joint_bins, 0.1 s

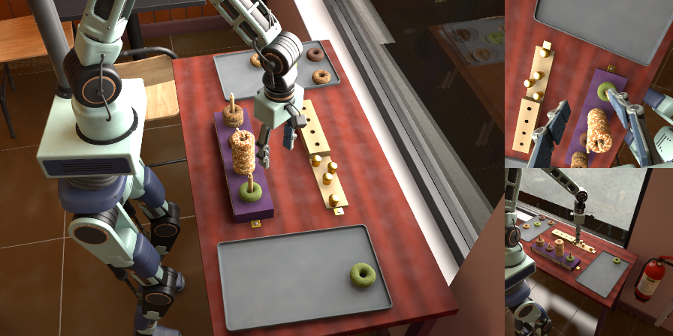R joints -25 23 -45 116 21 50 15, 436 -94 208, -1 0 -100, -74 -68 0, 70. Torso joints 435. Base. Camera 359 -908 1113, 2 64 -76, 100 -4 -1

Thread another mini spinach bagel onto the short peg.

142 139 135 116 133 130 112 129 128 128 128 128
